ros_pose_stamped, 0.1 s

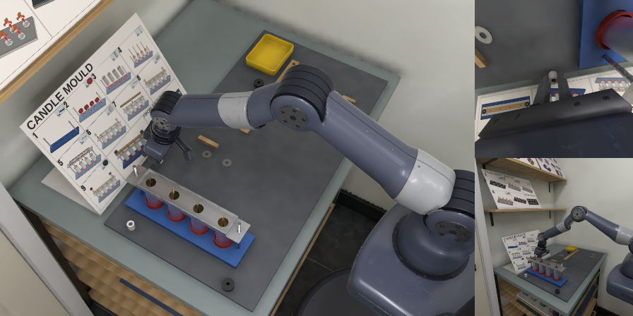R 716 167 50, 25 6 -97, -24 97 0, 17. Base. Camera 102 642 1166, 34 -44 -83, -79 -62 1
pose: {position: {x: 0.7159, y: 0.1671, z: 0.0498}, orientation: {x: -0.117, y: 0.985, z: 0.016, w: 0.129}}
gripper: {position: 0.0170}
base: {forward: 0.0000, left: 0.0000, turn_left: 0.000}

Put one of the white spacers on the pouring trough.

pose: {position: {x: 0.7128, y: 0.1777, z: 0.0855}, orientation: {x: -0.111, y: 0.985, z: 0.015, w: 0.129}}
gripper: {position: 0.0111}
base: {forward: 0.0000, left: -0.0001, turn_left: 0.000}
